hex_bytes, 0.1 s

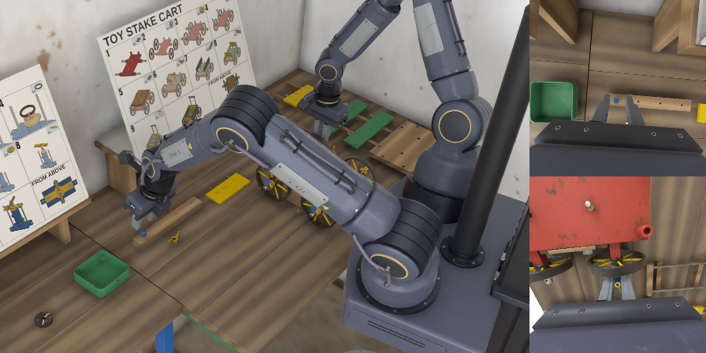R 209 1083 1469, 0 100 1, -77 -1 64, 11. L -210 1097 1157, -27 94 22, 63 0 78, 28. Base. Camera 1967, 4 64 77, 100 -6 0

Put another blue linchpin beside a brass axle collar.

800800800800800800C867E87F983B800800800BF1800800800
